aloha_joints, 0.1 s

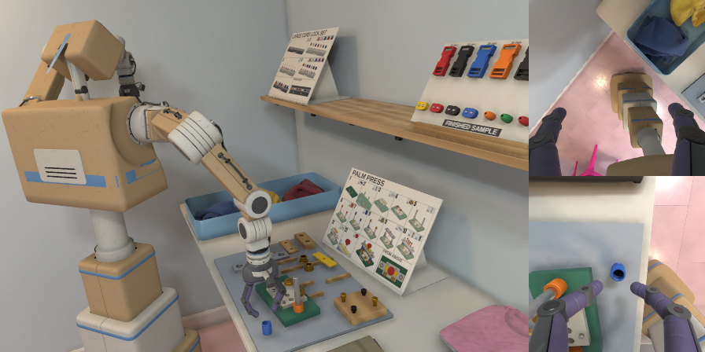R joints 82 131 -141 98 -32 -1 -80, -85 -593 842, 0 0 -100, -68 73 0, 34, tips 0 -26 146, 0 25 147. L joints 140 11 -113 86 -85 49 -113, 377 159 1252, 0 0 -100, 0 -100 0, 126, tips 0 75 146, 0 -74 147. Torso joints 599. Base. Camera -887 -1043 1497, 85 43 -30, 42 -90 -10
[2.435, 0.190, -1.967, 1.492, -1.476, 0.850, -1.973, 1.00, 0.000, 0.075, 0.146, 0.000, -0.074, 0.147, 1.429, 2.294, -2.460, 1.718, -0.564, -0.025, -1.388, 0.27, 0.000, -0.026, 0.146, 0.000, 0.025, 0.147, 0.599, 0.000, 0.000, 0.000]

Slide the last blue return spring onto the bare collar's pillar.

[2.435, 0.190, -1.967, 1.493, -1.476, 0.850, -1.973, 1.00, 0.000, 0.075, 0.146, 0.000, -0.074, 0.147, 1.451, 2.292, -2.493, 1.692, -0.548, -0.023, -1.403, 0.27, 0.000, -0.026, 0.146, 0.000, 0.025, 0.147, 0.599, 0.000, 0.000, 0.000]
